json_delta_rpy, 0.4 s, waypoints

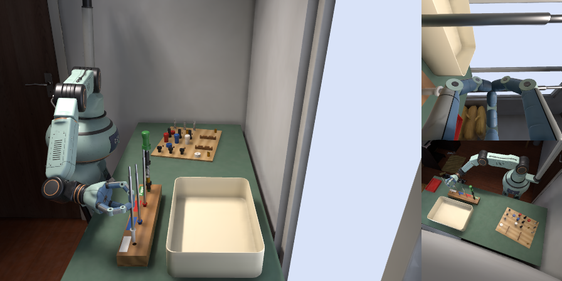R 333 -706 203, 97 -25 1, -14 -49 86, 4, tips 0 -8 133, 6 3 133, -13 8 133. Base. Camera 528 -1519 776, 3 91 -41, 100 -2 3

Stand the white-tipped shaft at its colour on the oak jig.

{"arm": {"position": {"x": 1.4, "y": 1.5, "z": -10.6}, "rotation": {"roll": 0.2, "pitch": -0.4, "yaw": 0.0}, "grip": 0.00, "thumb": {"thumb_x": 0.0, "thumb_y": 3.8, "thumb_z": -2.4}, "index": {"index_x": -5.7, "index_y": -2.5, "index_z": -4.2}, "middle": {"middle_x": 5.6, "middle_y": -3.8, "middle_z": -3.1}}}
